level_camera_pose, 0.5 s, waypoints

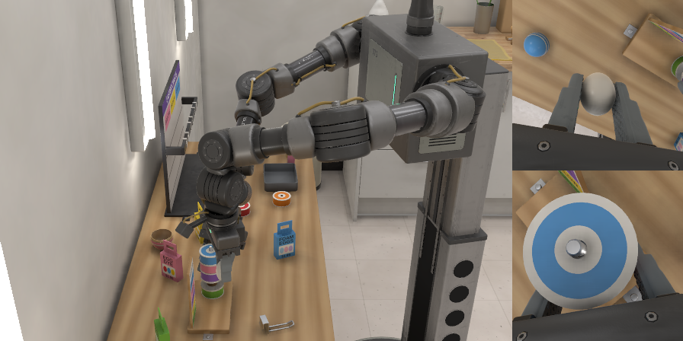R -116 1010 1341, -29 83 -48, -86 0 51, 57. L -75 852 1132, 0 100 0, -28 0 96, 30. Camera 1089, 0 47 88, 100 1 0
R471752585471583452414500551057 L481713533500600500472500596030

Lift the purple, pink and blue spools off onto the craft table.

R471752585466583455414492551047 L481713533500600500472500596018
